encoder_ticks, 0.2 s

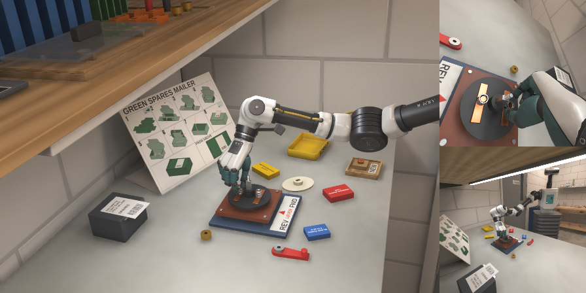R joints 42 41 62 61 -85 -52, 542 -497 937, 0 -1 -100, 81 59 -1, 5, tips 15 32 124, 16 60 126, 7 44 72, -10 40 64, -21 39 58. Torso joints 377. Base. Camera 805 564 1620, -18 -88 -45, -97 24 -8
2523,2517,2749,2742,1079,1453,5,15,32,124,16,60,126,7,44,72,-10,40,64,-21,39,58,377,0,0,2048

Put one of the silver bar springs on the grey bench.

2523,2519,2757,2744,1074,1459,0,16,41,121,18,51,123,7,44,69,-10,40,61,-20,39,55,377,0,0,2048
